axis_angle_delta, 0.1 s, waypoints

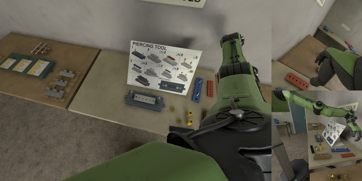R 366 -727 216, 0 0 -100, -63 -77 0, 52, tips 15 13 124, 24 81 126, 6 80 125, -10 40 66. Base. Camera 113 -25 808, 48 -19 -86, -37 -93 0

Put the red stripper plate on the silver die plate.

position: 0.0 0.0 -3.3; rotation: 0.11 0.31 0.94 0.5; gripper: 5.2; thumb: 0.0 0.0 0.0; middle: 0.0 0.0 0.0; ring: 0.0 0.0 0.0
base: 0.1 0.0 0.0
